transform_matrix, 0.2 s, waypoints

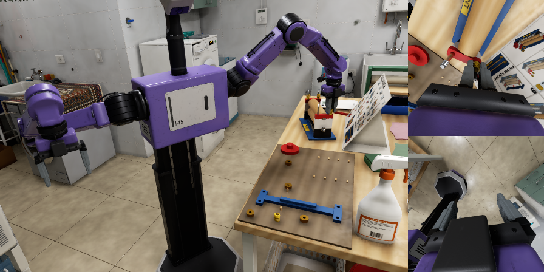R 259 -460 270, 0 0 -100, 0 -100 0, 94. L 201 695 158, 0 0 -100, 36 93 0, 16. Base. Camera 1044 -433 661, -81 42 -42, 49 87 -9
right matrix: 1.000 0.000 0.000 0.259 0.000 -1.000 0.000 -0.460 0.000 0.000 -1.000 0.270; gripper: 0.094
left matrix: -0.933 0.361 0.001 0.201 0.361 0.933 -0.001 0.695 -0.001 -0.001 -1.000 0.158; gripper: 0.016
base: 0.000 0.000 0.000

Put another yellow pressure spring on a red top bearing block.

right matrix: 1.000 0.000 -0.001 0.258 0.000 -1.000 -0.001 -0.461 -0.001 0.001 -1.000 0.270
left matrix: -0.933 0.361 -0.001 0.201 0.361 0.933 -0.005 0.695 0.000 -0.005 -1.000 0.157; gripper: 0.027
base: 0.000 0.000 -0.001
